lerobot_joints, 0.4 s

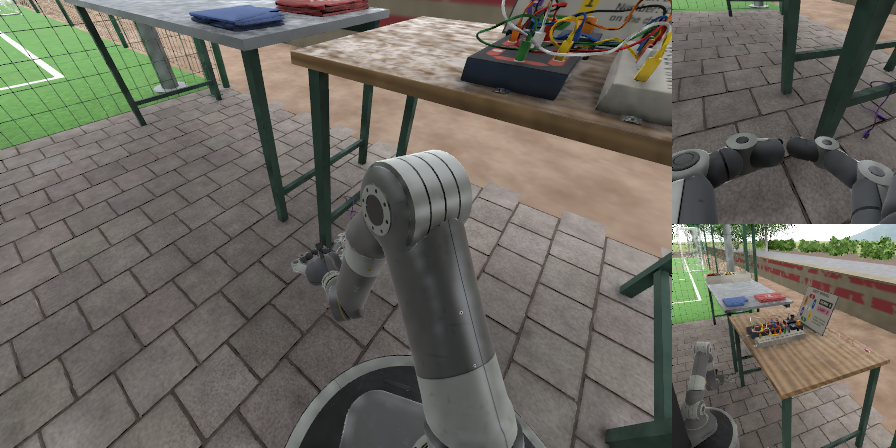R joints -38 37 6 135 21 -71 105, 508 419 281, 68 63 -38, 68 -74 0, 1, tips 0 -12 150, 30 125 157, 0 13 160, -30 124 158. Torso joints 98. Base. Head 17 46. Camera 17 181 969, 67 21 -72, 30 -96 0
{"j1.pos": -37.5, "j2.pos": 37.2, "j3.pos": 6.0, "j4.pos": 135.2, "j5.pos": 20.8, "j6.pos": -70.8, "j7.pos": 105.5, "grip.pos": 1, "thumb_x.pos": 0.0, "thumb_y.pos": -11.8, "thumb_z.pos": 150.2, "index_x.pos": 30.3, "index_y.pos": 125.0, "index_z.pos": 156.7, "middle_x.pos": 0.0, "middle_y.pos": 12.6, "middle_z.pos": 159.9, "ring_x.pos": -30.3, "ring_y.pos": 123.6, "ring_z.pos": 158.0, "t1.pos": 98.0, "forward.pos": 0.0, "left.pos": 0.0, "turn_left.pos": 0.0, "pan.pos": 17.2, "tilt.pos": 45.7}

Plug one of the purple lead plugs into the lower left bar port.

{"j1.pos": -29.6, "j2.pos": 43.5, "j3.pos": 2.9, "j4.pos": 133.6, "j5.pos": 13.5, "j6.pos": -76.5, "j7.pos": 109.7, "grip.pos": 19, "thumb_x.pos": 0.0, "thumb_y.pos": -27.1, "thumb_z.pos": 158.2, "index_x.pos": 30.3, "index_y.pos": 124.5, "index_z.pos": 157.3, "middle_x.pos": 0.0, "middle_y.pos": 25.2, "middle_z.pos": 160.3, "ring_x.pos": -30.3, "ring_y.pos": 126.0, "ring_z.pos": 155.6, "t1.pos": 97.5, "forward.pos": 0.1, "left.pos": 0.0, "turn_left.pos": 0.0, "pan.pos": 17.2, "tilt.pos": 45.7}
